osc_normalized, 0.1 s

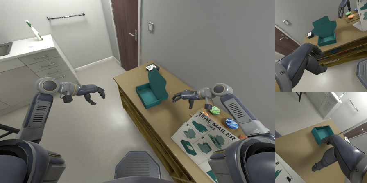R 443 -314 1005, 0 1 -100, 54 84 0, 96, tips 15 -12 123, 21 104 125, 4 106 125, -13 106 122, -28 104 103. L 422 232 1096, -6 -18 -98, -70 71 -9, 45, tips 15 -17 125, 21 -77 125, 4 -77 125, -12 -78 122, -28 -80 109. Base. Head -1 51. Camera 110 -1 1561, 63 -1 -78, -1 -100 0

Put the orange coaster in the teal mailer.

[0.049, -0.134, -0.013, -0.004, -0.005, 0.025, -1.00, 0.000, 0.000, 0.000, 0.000, 0.000, 0.000, 0.000, 0.000, 0.000, 0.000, 0.000, 0.000, 0.000, 0.000, 0.000, 0.000, 0.000, 0.000, 0.000, 0.000, 0.000, 0.07, 0.000, 0.000, 0.000, 0.000, 0.000, 0.000, 0.000, 0.000, 0.000, 0.000, 0.000, 0.000, 0.000, 0.000, 0.000, 0.000, 0.000, 0.000, 0.000, 0.000]
